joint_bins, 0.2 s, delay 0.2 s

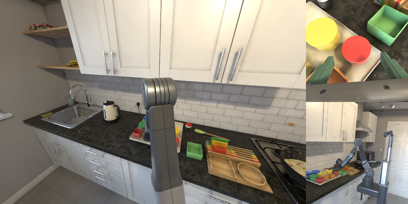R joints -30 33 111 -67 49 131, 538 65 138, 47 -53 -71, -75 -66 -1, 87. Torso joints 524. Base. Camera -80 26 691, 88 25 -40, 27 -96 0

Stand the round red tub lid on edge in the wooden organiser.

134 134 128 119 123 134 202 128 128 128 128
